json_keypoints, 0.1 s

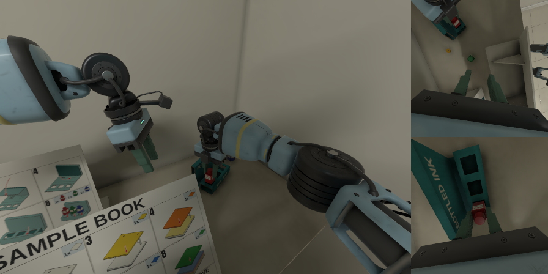R 637 -47 82, 0 0 -100, -59 -81 0, 29. L 500 117 256, 0 -21 -98, -100 1 -1, 38. Base. Head -3 30. Camera 192 -5 503, 86 -5 -51, -5 -100 0
{"right": {"points": [637.8, -46.7, 201.7, 651.7, -26.8, 81.7, 623.0, -66.5, 81.8]}, "left": {"points": [499.7, 142.2, 373.3, 471.0, 117.6, 255.8, 529.3, 117.2, 256.1]}, "base": [0.0, 0.0, 0.000], "head": [-0.052, 0.530]}

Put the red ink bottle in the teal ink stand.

{"right": {"points": [638.1, -46.9, 195.7, 650.5, -29.0, 75.7, 624.6, -64.8, 75.8]}, "left": {"points": [499.9, 142.2, 373.4, 471.2, 117.6, 255.9, 529.5, 117.2, 256.2]}, "base": [-0.1, 0.0, 0.000]}
